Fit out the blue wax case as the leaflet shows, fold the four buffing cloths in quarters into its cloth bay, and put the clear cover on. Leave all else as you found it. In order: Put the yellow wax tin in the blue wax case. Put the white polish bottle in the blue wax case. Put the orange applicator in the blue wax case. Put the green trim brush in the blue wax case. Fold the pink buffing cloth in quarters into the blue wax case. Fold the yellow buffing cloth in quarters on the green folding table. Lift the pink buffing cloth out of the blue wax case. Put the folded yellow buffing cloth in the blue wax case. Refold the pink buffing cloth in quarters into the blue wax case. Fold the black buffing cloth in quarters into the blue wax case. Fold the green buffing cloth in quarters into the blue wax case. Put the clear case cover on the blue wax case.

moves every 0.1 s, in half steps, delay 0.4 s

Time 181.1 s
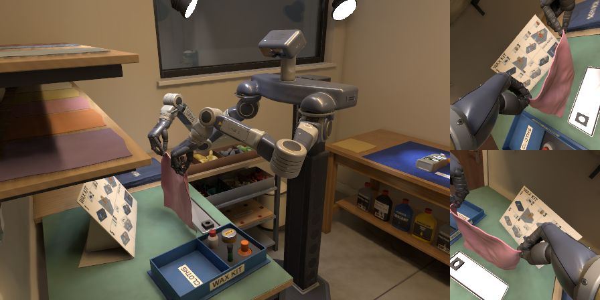C521 R430620563517597481425500434000t515542625i525547625m505548626r490543556l478542551e466630633 L460620514500600500600500494000t515452621i523445626m506448625r490457556l478458551e546589466

hold
hold
hold
hold
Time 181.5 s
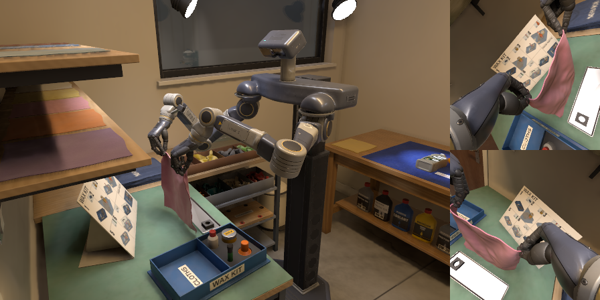C521 R430620563517597481425500434000t515542625i525547625m505548626r490543556l478542551e466630633 L460620514500600500600500494000t515452621i523445626m506448625r490457556l478458551e546589466

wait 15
R505500503 L506500501502496500500
R507500504502502500500 L508500502502490500500
R509500504 L512500502504482501500
R512500502502502502500 L513500505506478501500e502494498
R513500505502504502500 L516502503506478501500
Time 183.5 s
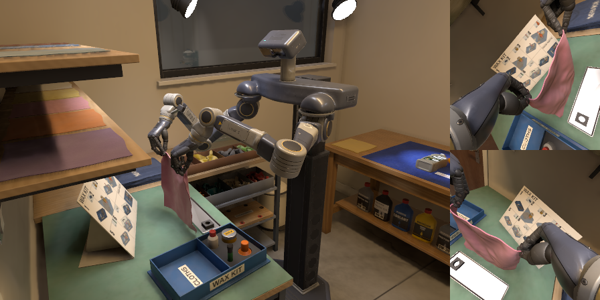C521 R430620563517597481425500434000t515542625i525547625m505548626r490543556l478542551e466630633 L460620514500600500600500494000t515452621i523445626m506448625r490457556l478458551e546589466

R515500505502504502500 L516502503506478501500
R517502505502504500500 L514502503506476501500
R517502505502504500500 L514502503506476501500
R517502505502504502500m499486492 L516502503506478501500
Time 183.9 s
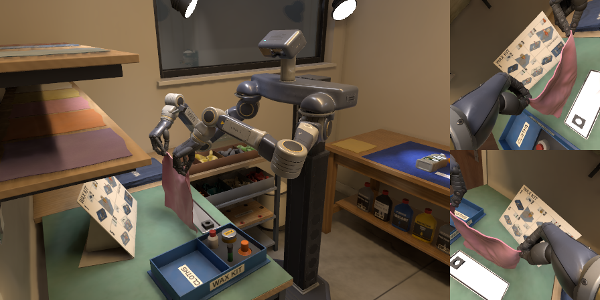C521 R432620564515597482423500436000t515542625i525547625m505548626r490543556l478542551e467631633 L462620515499600504600501510000t515452621i523446626m506448625r490457556l478458551e547588465

R515502505504504503500 L516502503506478501500
R513502505 L516500503506478501500
R511500504502502500500 L515500505506478501500e495496503
R509500504500504500500 L511500504504482501500e498496500
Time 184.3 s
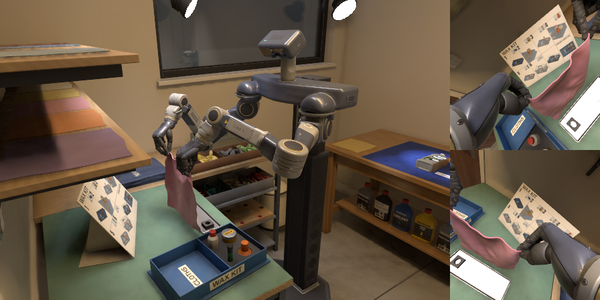C521 R435621565514597482421500438000t515542625i525547625m505548626r490543556l478542551e468632634 L464621516497600508597501525000t515452621i523445626m506448625r490457556l478458551e547589465

R507500504 L508502502502488500500e495498503
hold
L504498501500498500500
R502498498502500500500
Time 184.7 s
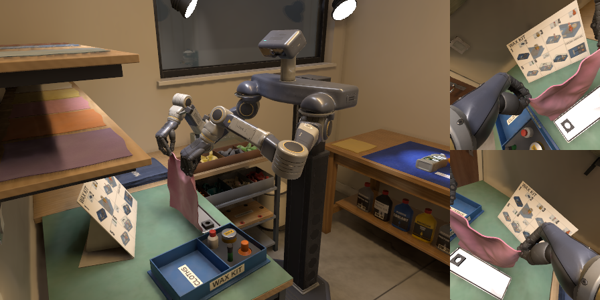C521 R437621566513598483420500440000t515542625i525547625m506548626r490543556l478542551e469633634 L467621517495599512591500541000t515452621i523445626m506448625r490457556l478458551e547589465

hold
R504498501
hold
hold
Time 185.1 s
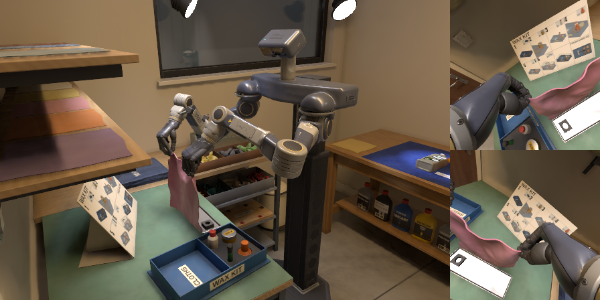C521 R438622566513598483419500441000t515542625i525547625m507548626r490543556l478542551e469633634 L468622517494599512589500545000t515452621i523445626m506448625r490457556l478458551e547589466

hold
hold
hold
hold
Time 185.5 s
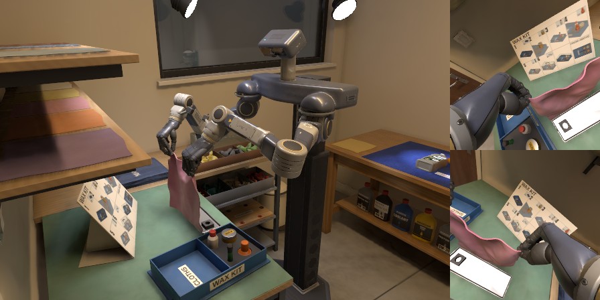C521 R438621566513598484419501441000t515542625i525547625m507548626r490543556l478542551e469633634 L468622517494599512590500545000t515452621i523445626m506448625r490457556l478458551e547589466

hold
hold
hold
hold
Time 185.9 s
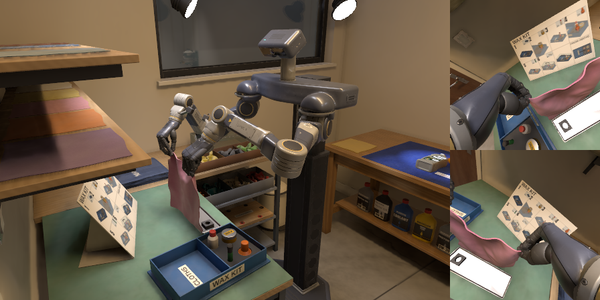C521 R438621566513598484419501441000t515542625i525547625m507548626r490543556l478542551e469633634 L468622517494599512590500544000t515452621i523445626m506448625r490457556l478458551e547589466

hold
R495506497 L496506497
R487514491 L489514492
R484518489 L482520488
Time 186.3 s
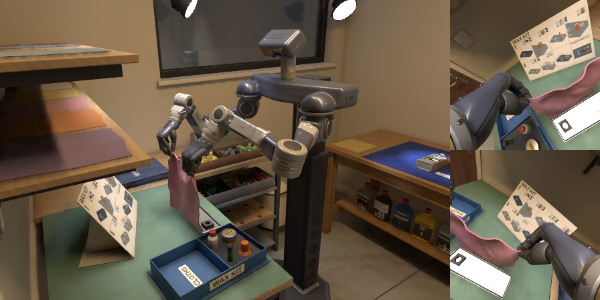C521 R438621566513598484419501441000t515542625i525547625m507548626r490543556l478542551e469633634 L468622517494599512590500545000t515452622i523445626m506448625r490457556l478458551e547589466

R480522486 L478522486
R478524486 L478522486
R478522486 L478522486
R478524486 L478524486
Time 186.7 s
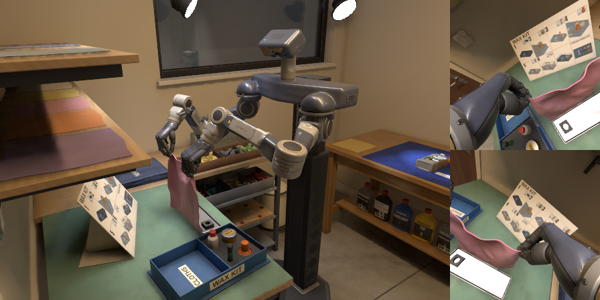C521 R435624564513598484419501441000t515542625i525547625m507548626r490543556l478542551e470634633 L465624515494599512590500544000t515452622i523445626m506448625r490457556l478458551e547590466

R476526485500500502500 L476526485e498510502
R476524485 L476524485e495508503
R478522486 L478522486e495508503
R478524486 L478524486
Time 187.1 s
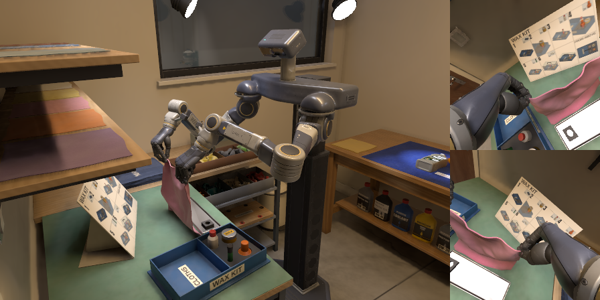C521 R430629561513598484419501441000t515542625i525547625m507548626r490543556l478542551e471635632 L460629512494599512590500545000t515452622i523445626m506448625r490457556l478458551e546594467

R476526485e500498498 L479526484
R476524485 L478524486
R478524488 L478524486
R478524486 L478526486
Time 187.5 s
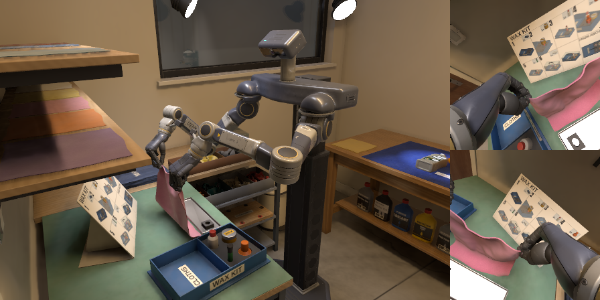C521 R425634558512598484419500441000t515542625i525547625m507548626r490543556l478542551e471636631 L455635509494599512590500544000t515452622i523445626m506448625r490457556l478458551e545595468

R476524485 L476526485
R478524486 L476524485
R478524486 L478524486
R478524486 L478524486
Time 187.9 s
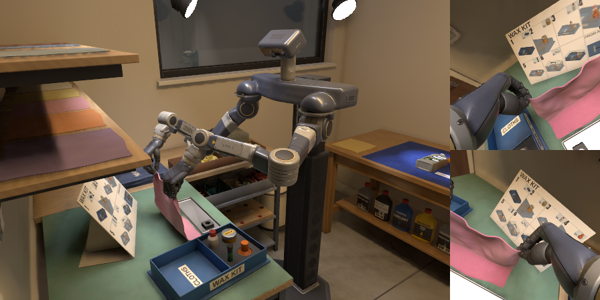C521 R419641554513598484419500441000t515542625i525547625m507548626r490543556l478542551e471636630 L449641505494599512590500544000t515452622i523446626m506448625r490457556l478458551e543598469

R478524486 L478524486
R478524486 L478524486
R478524488 L478524486
R476524487 L478524486
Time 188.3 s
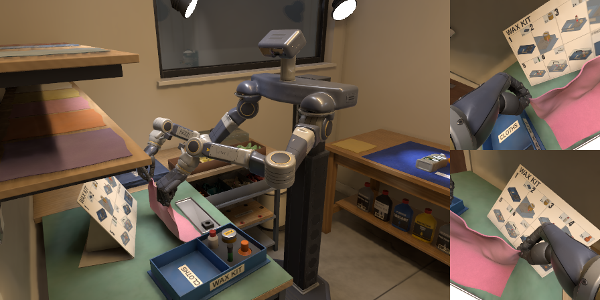C521 R413647551512598484419500441000t515542625i525547625m507548626r490543556l478542551e471636628 L443647502495599512590500544000t515452622i523446626m506448625r490457556l478458551e541601471

R476524485 L476524485e487504512
R478524486 L478524486
R480522486 L480522486
R484516489 L484518491
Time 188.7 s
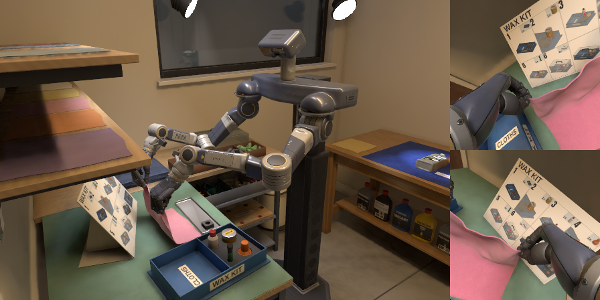C521 R408652548512598484419500441000t515542625i525547625m507548626r490543556l478542551e470635625 L438653498494599512590500544000t515452622i523446626m506448625r490457556l478458551e538603474

R489512492 L489512492
L496504497
L502500498
L504498501500500502500
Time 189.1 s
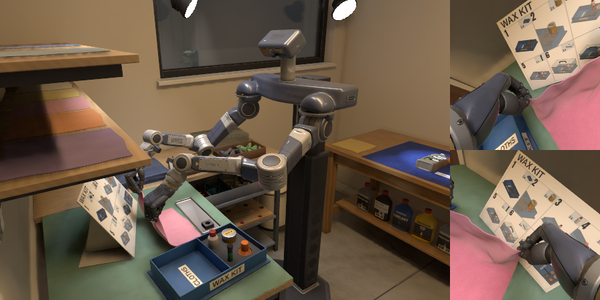C521 R403657545513598484419501441000t515542625i525547625m507548626r490543556l478542551e468634622 L433657495495599512590500544000t515452622i523446626m506448625r490457556l478458551e535604476

hold
hold
hold
hold
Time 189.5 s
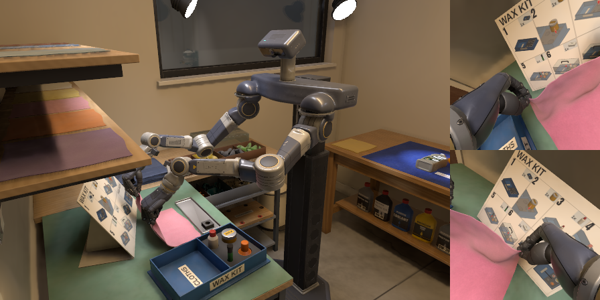C521 R402658544512598484419500441000t515542625i525547625m507548626r490543556l478542551e468634622 L432659495494599512590500544000t515452622i523446626m506448625r490457556l478458551e535605477

R502498500
L502498500
hold
hold
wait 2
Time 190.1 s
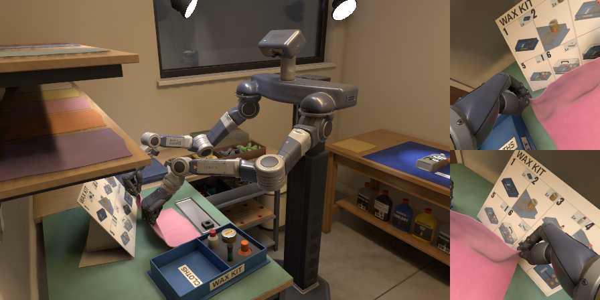C521 R402658544512598483419500441000t515542625i525547625m507548626r490543556l478542551e468634622 L432659495494599512590500545000t515452622i523446626m506448625r490457556l478458551e535605477

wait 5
R509500506 L511500504
R514502513 L520500510
R519504518 L530502514
R523504519 L533502519
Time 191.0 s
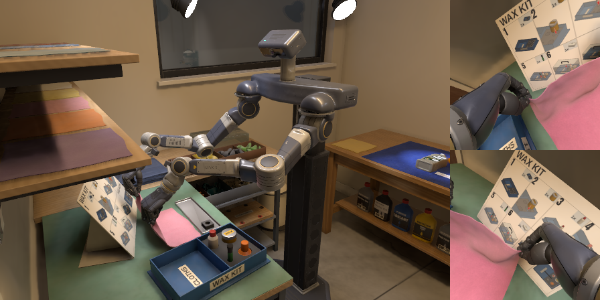C521 R402658544512598483419500441000t515542625i525547625m507548626r490543556l478542551e468634622 L432659495494599512590500544000t515452622i523446626m506448625r490457556l478458551e535605477

R524508521 L533504519e516504489
R526510522500500502500e520518520 L533506519e516502489
R526512523499500504500 L535508517e518508489
R526514522497500504500 L537510520500500502500e520514492
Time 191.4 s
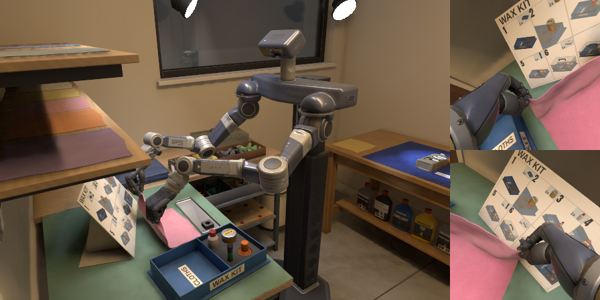C521 R405659548512598483419500441000t515542625i525547625m507548626r490543556l478542551e471637624 L437659498493599512590501545000t515452622i523446626m506448625r490457556l478458551e539606475

R529514520497500505500 L533512519497498505500e522516492
R529516520496500507500 L533516517496498507500e522518494
R529518520496500507500 L531518516496498507500
R527518518498500508500 L531518516497498505500
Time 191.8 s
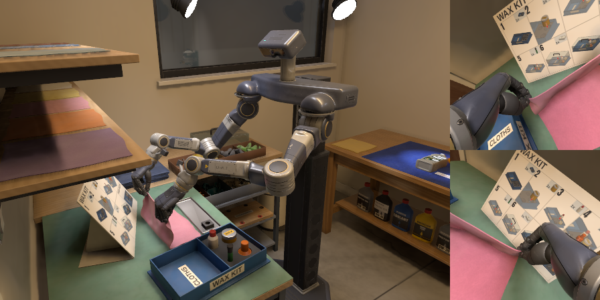C521 R410662552510598482419497441000t515542625i525547625m507548626r490543556l478542551e477642629 L444661502493599512589501545000t515452622i523446626m506448625r490457556l478458551e543608472

R527520518498500508500 L531518516495500505500
R527520518496500507500 L531520516495500505500
R525518517497502505500 L529520516496498507500
R523518517499502506500 L530522514496498507500
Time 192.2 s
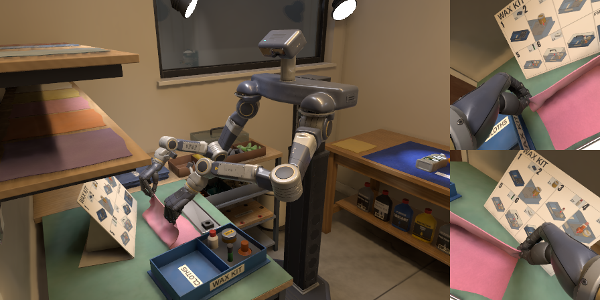C521 R416666556504598480419491442000t515542625i525547625m507548626r490543556l478542551e487649632 L450665505487599509588507546000t515452622i523445626m506448625r490457556l478458551e548613471

R522520514496500507500 L529524516496498507500e520522502
R522524514496500507500 L529526516496498507500
R522526514499500506500 L527526516495498505500
R522526514499500506500 L526526513495498505500
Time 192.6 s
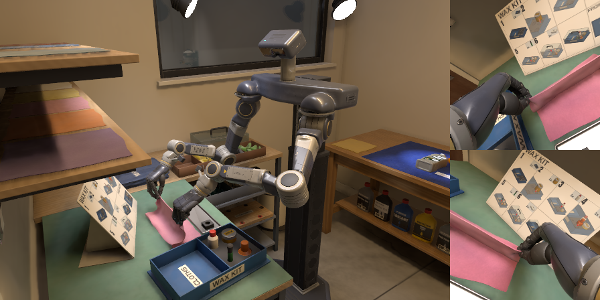C521 R421671560499597478419486443000t515542625i525547625m507548626r490543556l478542551e498654632 L456669509482598506588513546000t515452622i523445626m506448625r490457556l478458551e553618471

R522526514496500507500 L524528513497500505500
R520526514496500507500 L522530512497500505500
R518526514 L522528511496498507500
R518526512499500504500 L520530512497498505500e516522509
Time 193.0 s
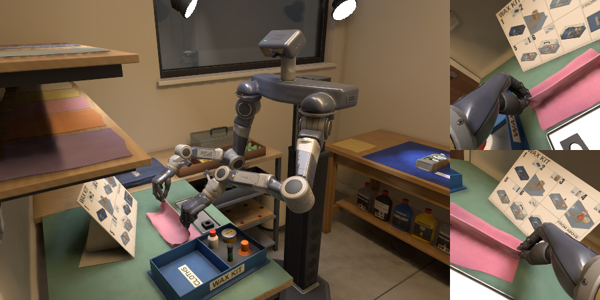C521 R425676562494597476420481443000t515542625i525547625m507548626r490543556l478542551e510658630 L462675512477597502586519547000t515452622i523445626m506448625r490457556l478458551e557624473

R516528511 L518532512e511516508
R514526511500500502500 L519530508e511514508
R513520509 L515524505500500502500e511512506
R509514506 L509518504
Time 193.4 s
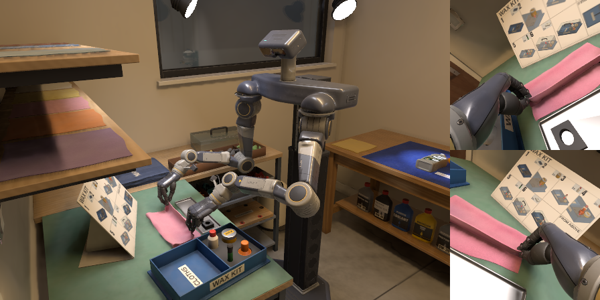C521 R430683565490596474421476443000t515542625i525547624m507548626r490543556l478542551e521660626 L466683515473596500585524547000t515452622i524445626m506448625r490457556l478458551e562630475

R505508503 L506508501
R502502502
L502500500
hold
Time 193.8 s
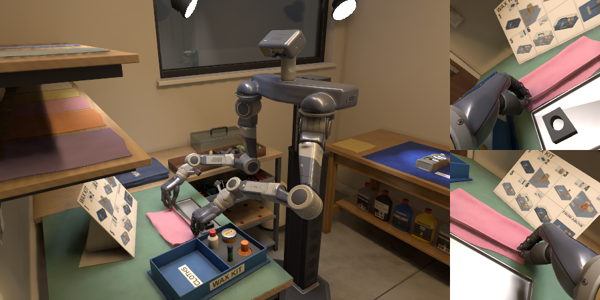C521 R432687566490596474421476443000t515542625i525547624m507548626r490543556l478542551e527660623 L469687516472596500585525547000t515452622i523445626m506448625r490457556l478458551e564632477

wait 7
R502498502500500502500t503526488m498487492 L502496500
R502496502t502517492i498498499m499494495r500499502l500500501 Lt502492496i499507496m500504496r500501501l500501501
R500494502t501499498i499509501m500509499r500498507l501498505 L502494500t500509501i500496499m500493499r500501504l501502505
R500494502t500486500i500518502m500513499r500498506 L502492498t500520503i500489500m501485501r500502505l501503506
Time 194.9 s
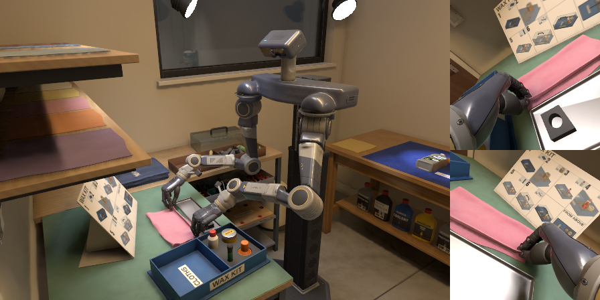C521 R432688567490596474421476443000t515542625i525547624m507548626r490543556l478542551e527660623 L469688516472596499585525547000t515452622i523445626m506448625r490457556l478458551e564633477

R502494500t500483501i500517501m500517500l501498506 L502492498t500523503i499488500m500486501r500502508l501502506
Rt499483501i499517499m500516500r500500502l500499504 L502492500t500517502i499490500m501486502
R504494503t500494500i499506499m500508501r500500502 L504492501t500507501i499494500m500492501r500501503
R503494507t500499500r500500502l500500502 L506494501i500497500r500500502l500500502
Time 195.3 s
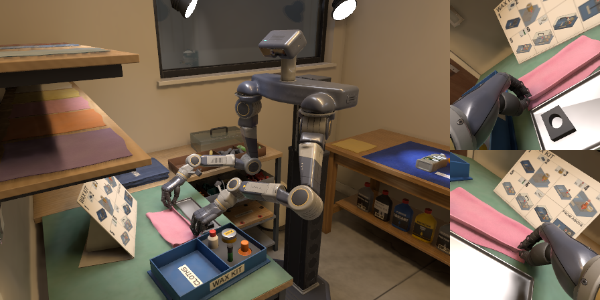C521 R431687567489596474421475444000t516540623i524556626m506555624r490541561l479540555e528660623 L469687516472596499585525547003t515459622i524440625m506443624r490458560l478460555e564632477

Ri500498500m500499501r500500502 L506496501t499503501
R502496502m500499500r500500502 Li500501500m500499500
Rt500501500 Lm500501500
Li500502500m500503500
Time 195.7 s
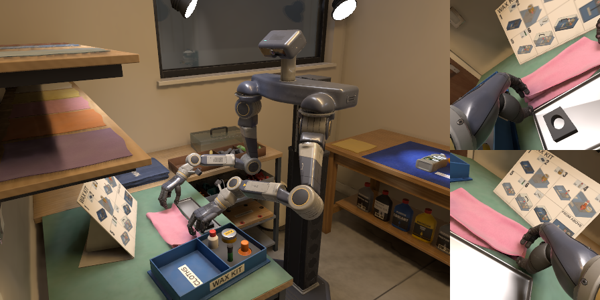C521 R431686567489596474421475444029t515525624i523569625m506569626r490540564l478539559e528660622 L469685516472596499585525547029t516473624i523429625m506429626r490460565l479461559e564632476

Rt500498500i500502500m500502500 Lt499505500i500499500m500500499
R501488506t500493500i500507500m500507500 L504490501t500509500i500495500m500496500
R502474513i500506500 L506476501t500510499i500495500m500495500
R498458518 L508462500t500505500
R496450522500498500500 L511452498t500499500e497478485
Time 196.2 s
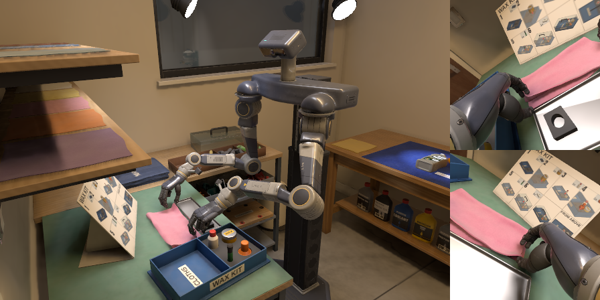C521 R431686568489596474421475444027t515526625i524568626m506568626r490540566l478539560e528660622 L469685516472596500585525547029t515475625i523430625m506430626r490460566l478461560e564632476

R492454521504488501500 L508452491498504498500
R489466516506476499500 L505456487497512495500
R484478511508472500500 L501464484497518493500
R484484509510472500500e434484544 L498470479498522491500
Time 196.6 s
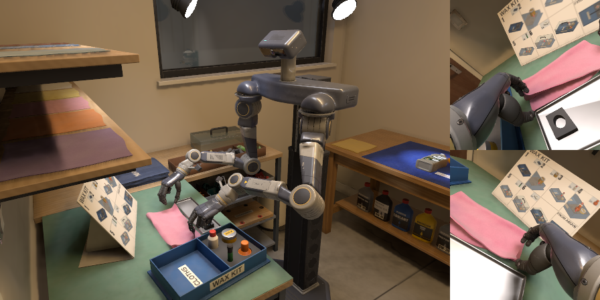C521 R431678571489596474422475443040t515519625i524574626m506575626r490540566l478539560e525660624 L471678516472596500585525547043t515483624i523425625m506426626r490460566l478461560e565629474

R484486507510470502500e437480543 L496476477498522491500
R486486509508470502500e438480537 L496478477498524491500
R486486507508472500500e439478531 L496480477498524491500
R484486507510472500500 L494480476498522491500
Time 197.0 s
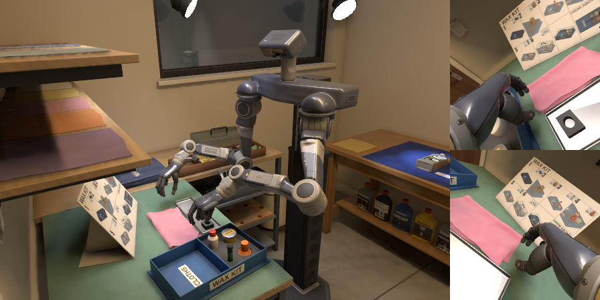C521 R428672574494597478434479428040t515519625i524574626m506575626r490540566l478539560e512658632 L471670512477597501591521536040t515481625i523425625m506425626r490460566l478461560e565620468

R484486507510470502500 L494480476498524491500
R484486507508470502500 L496480477498524491500
R484486507508472500500 L497480475496524491500e490424488
R486486507508472500500 L496480477496524491500e487418491
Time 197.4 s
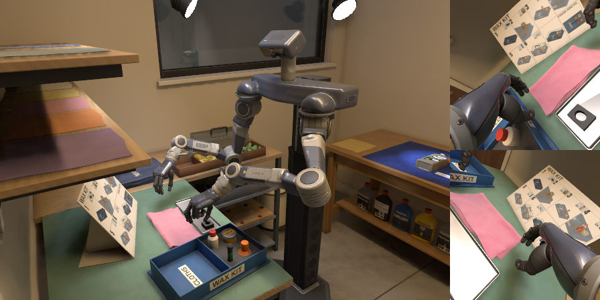C521 R424670576497599484452485414040t515519625i524574626m506575626r490540566l478539560e499653639 L470666507484599502597516519040t515481625i523425625m506425626r490460566l478461560e565607462

R486486509508472502500 L496478477498524491500
R484486507510470502500 L496478477498524491500
R484486507510470502500 L494480476498524491500
R486486507508472502500 L494480476498522491500
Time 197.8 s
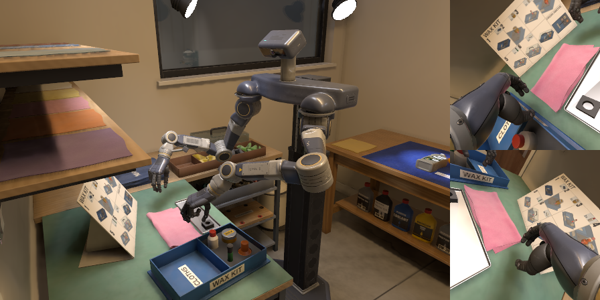C521 R421667577500599490470490405040t515519625i524574626m506575626r490540566l478539560e488646642 L469662502490599502599510503040t515481625i523425625m506425626r490460566l478461560e563591459

R489488506506478501500 L498484481497518493500
R493490503506484499500 L500488490499514496500
R498492502504490501500 L501492494e496504501
L502496498500502498500e496500501
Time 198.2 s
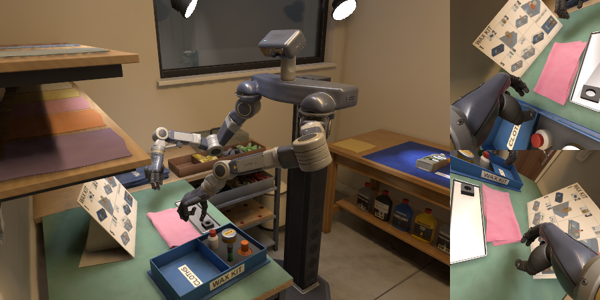C521 R417664579500600497494497400040t515519625i524574626m506575626r490540566l478539560e478639643 L468658496498600500599502483040t515481625i523425625m506425626r490460566l478461560e561579460

Le496502501
hold
hold
hold
